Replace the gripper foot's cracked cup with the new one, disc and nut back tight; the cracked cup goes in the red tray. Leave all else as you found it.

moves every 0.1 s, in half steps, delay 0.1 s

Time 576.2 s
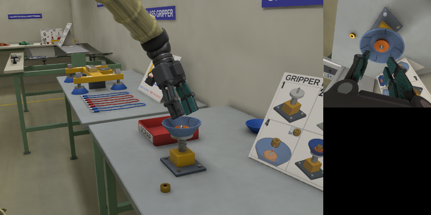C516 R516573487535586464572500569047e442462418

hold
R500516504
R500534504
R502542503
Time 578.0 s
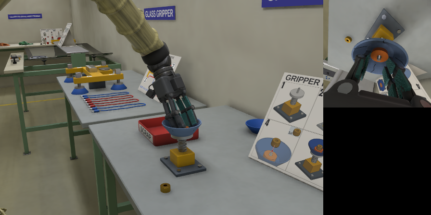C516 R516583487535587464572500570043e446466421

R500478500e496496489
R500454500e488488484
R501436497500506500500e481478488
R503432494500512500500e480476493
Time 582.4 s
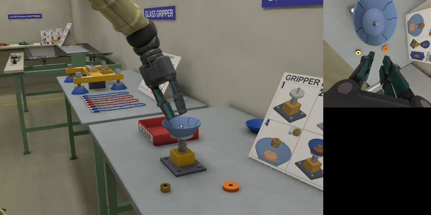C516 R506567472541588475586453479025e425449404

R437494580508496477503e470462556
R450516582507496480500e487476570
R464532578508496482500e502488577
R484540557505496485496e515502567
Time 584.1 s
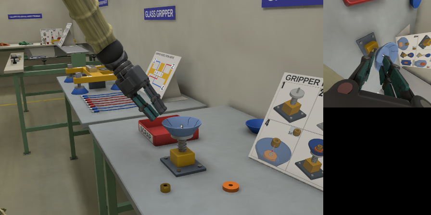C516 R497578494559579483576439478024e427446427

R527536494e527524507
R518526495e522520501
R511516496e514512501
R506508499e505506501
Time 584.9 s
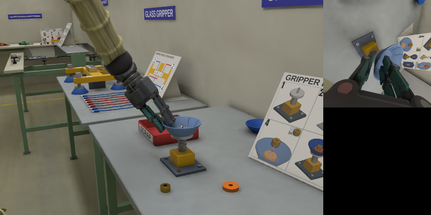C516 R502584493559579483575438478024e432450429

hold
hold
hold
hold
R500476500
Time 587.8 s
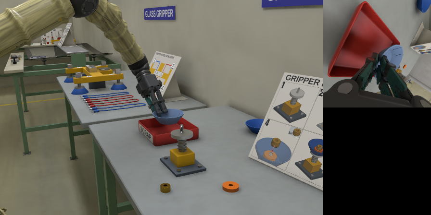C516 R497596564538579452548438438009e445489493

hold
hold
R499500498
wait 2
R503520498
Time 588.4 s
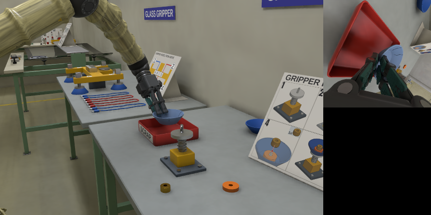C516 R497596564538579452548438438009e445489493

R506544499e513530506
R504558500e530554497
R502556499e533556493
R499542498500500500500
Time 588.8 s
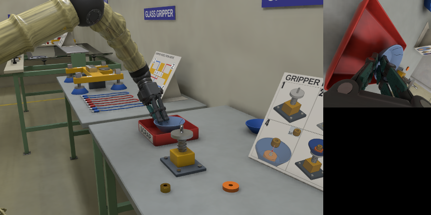C516 R498607564538579451548438438009e450499492

R500524500
R498510501
hold
hold
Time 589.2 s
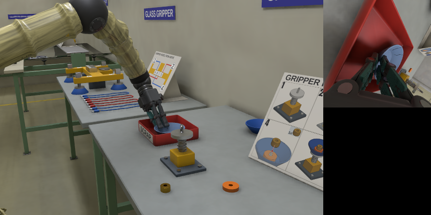C516 R498610564538578451548438438009e450501493

R500500500501502502514
R500500500500502500511
R500500500500500500500
hold
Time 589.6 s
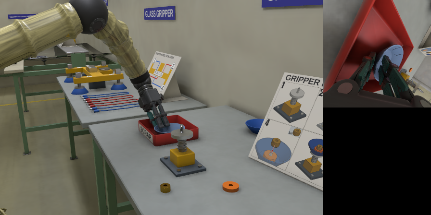C516 R498610564538578451548438438020e450501493

R498496501
R492484509
R488466519
R492454523500496500500e490482503
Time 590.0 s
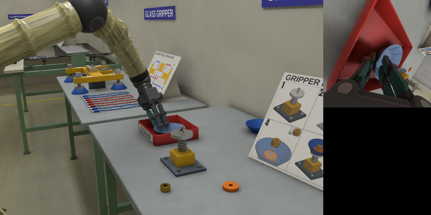C516 R497607566538579451548438438020e449499494

R507450521500492500500e495484499
R544454516500486500500e499490494
R575456510500480500500e505496488
R592464503500476500500e511502482
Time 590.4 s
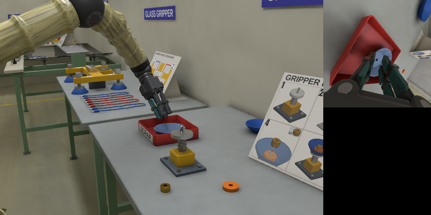C516 R505597570542579455554438443020e449497493

R600472498500476500504e514508480
R605480495502474499500e519514477
R604484493501472497500e520516475
R605488491501470497497e522520474
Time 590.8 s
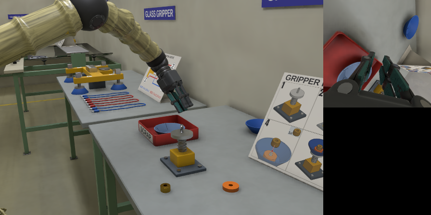C516 R527592569550579464564439454024e452500489

R605492491501470497500e523526475
R607496490502470499500e524530477
R605502491502470499500e524536482
R606506488501472497500e522542483
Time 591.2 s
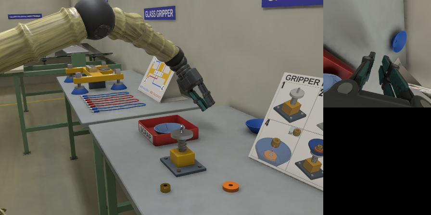C516 R550591567556579475573439469021e457506484

R603514487501472497500e524552489
R601524488501474497500e522564490
R594532490501478497500
R565540493501482497500
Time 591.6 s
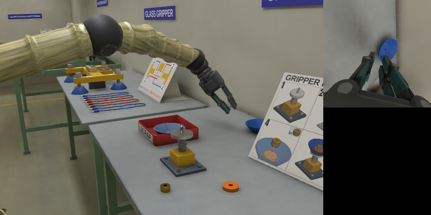C516 R571595565559579486577439482021e461520484

R536540498501488497500
R515524498501492497500
hold
hold
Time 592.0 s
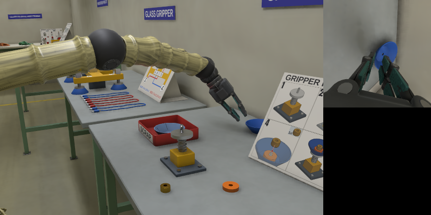C516 R576601564561579490578438487021e462526484

R498500501
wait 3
R498500501
hold
hold
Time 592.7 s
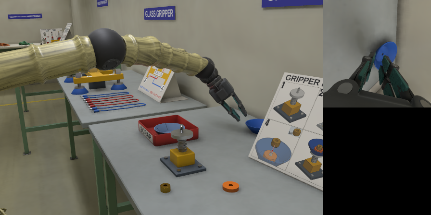C516 R576601565561579490577438487021e462525484

hold
R512518500
R524538502
R531546501
R530540497
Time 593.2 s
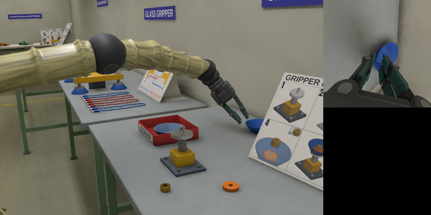C516 R579606565561579490578438487021e462534488

R522526494
R514518497
hold
hold
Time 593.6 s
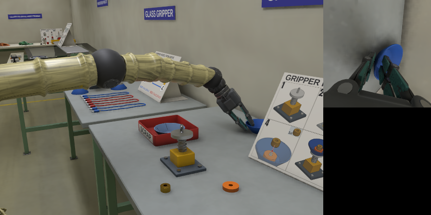C516 R583612564561579490578438487021e460541491

R500498500
R500498500500500500479
hold
hold
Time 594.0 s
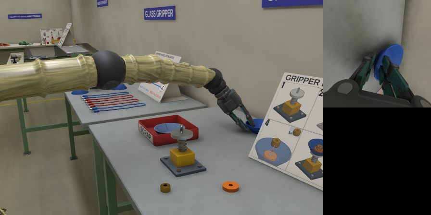C516 R583612564561579490578438487015e460541491

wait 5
R500498500
hold
hold
R496470498
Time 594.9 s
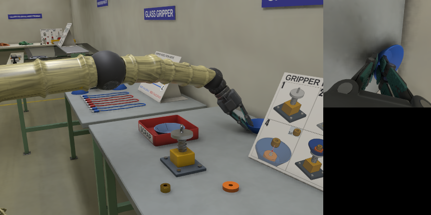C516 R583612564561579490578438487009e460541491

R489442493500502500500e509446472
R473426476e516410440
R457430460500502500500e518388418
R441432446e514378407
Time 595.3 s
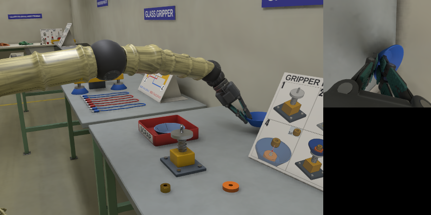C516 R580600561561578489577438486009e463523480

R430440438499504503500e500382408
R423446434e494390409
R422454432499504503500e487400413
R420460428499504503500e482410416
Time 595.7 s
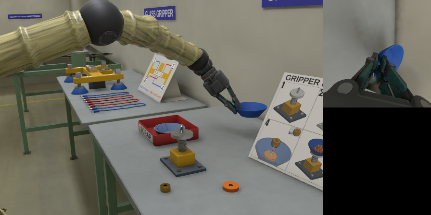C516 R565588548562578488576437485009e462499460

R420464428499504503500e478418421
R417466428499504503500e474424423
R417470428499504503500e471428425
R418474425499506503500e470436427
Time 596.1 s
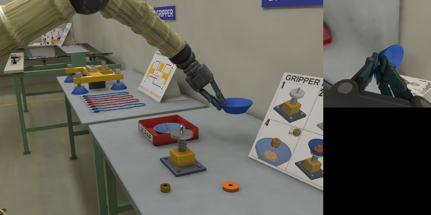C516 R547580533561578487576437483009e457482443

R418476425e468442428
R416478426498504501500e466446428
R416480426498504501500e463450431
R416484426499504503500e463454431
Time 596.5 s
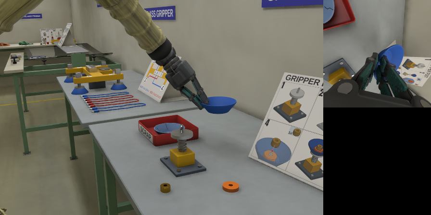C516 R529575517561578486576437481009e449470428

R416488426499504503500e461458432
R415492424498504501500e461464432
R415500424498504501500e462470434
R430510438e473482449
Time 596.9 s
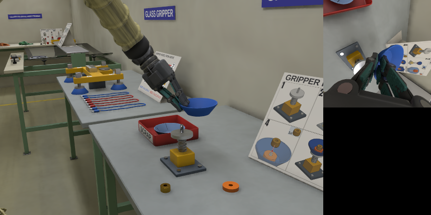C516 R511573501560578484575438479009e441461413

R452520456499504503500e487494468
R474520475
hold
hold
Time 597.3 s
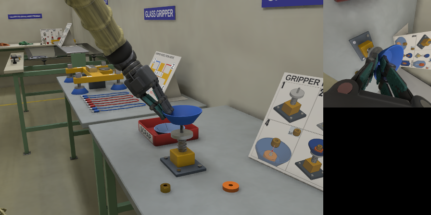C516 R502576493559579483576438478009e439461408

R498500501
R498502501
R498504501
R498508501
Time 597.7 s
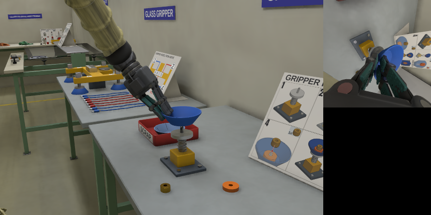C516 R502576493559579483576439478009e439461408

R500510500
R500510500
R500508500
R498508501
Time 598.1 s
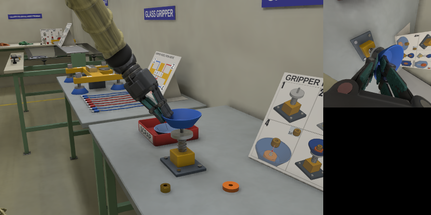C516 R502578493559579483576438478009e440461409

R498510501
R500510500
R500510500
R500510500
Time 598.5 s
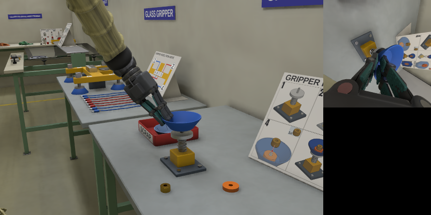C516 R502580493559579483576439478009e441462410

R500510500
R500508500e507508500
R498508501e509508500
R498510501
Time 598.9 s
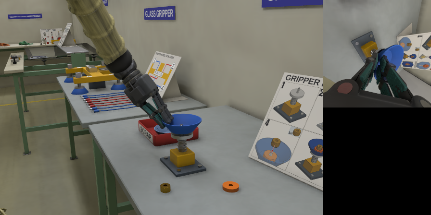C516 R502583493559579483576439478009e442464410

R500510500
R500506500
hold
hold
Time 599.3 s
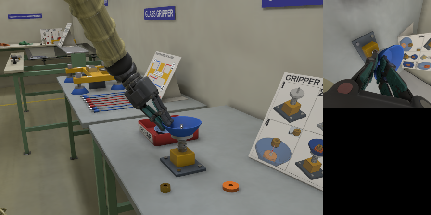C516 R502584493559579483576438478009e443464411

R500502500500500500514
R500502500500500500511
hold
hold
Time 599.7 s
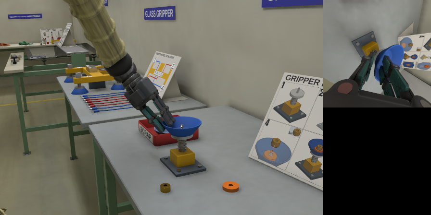C516 R502585492559579483576438478020e443464411

R495492503
R483478507
R472460504500500500506
R466440492499502505500e464470472
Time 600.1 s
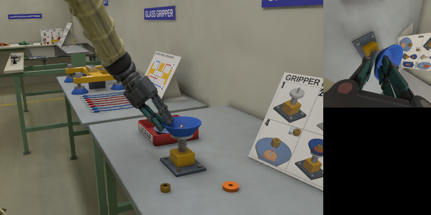C516 R500582493559579483576438478020e440461411

R471430473496502514509e460472454
R492436449495504519500e463482438
R516450431494504522506e473496433
R542474421491504524500e491518436
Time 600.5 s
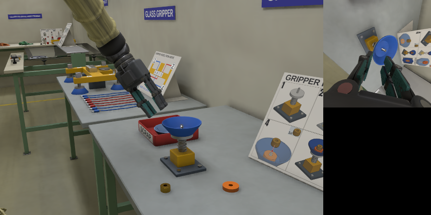C516 R496568486551584480581445478035e432457398

R561496417490504527507e508532449
R572516420488504528500e522540467
R576526427488502528506e532542484
R574538432486502529500e541546500
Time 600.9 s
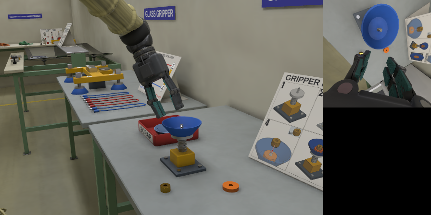C516 R509568468533590472590461480049e436465390

R575544438485502527503e546550513
R577552445485500527500e551554524
R575558450485498527500e554558534
R575564457486498524500e559564542
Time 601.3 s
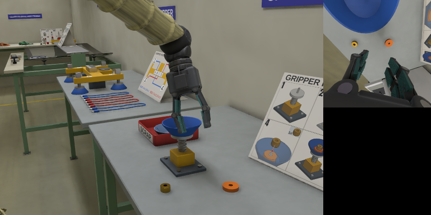C516 R525578455513592463596479482056e447477394

R571572467485498522500e558568550
R566580478487496521500e559574559
R559580490488496519500e554574562
R540568502491496512500e542562554
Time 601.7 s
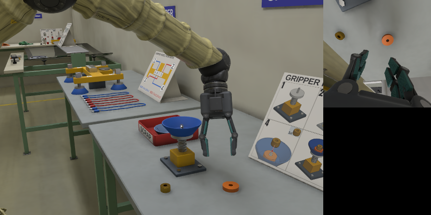C516 R540594448497589454599496485056e460493406

R524548509492498507500e527544540
R508522507e512520521
hold
R498500501
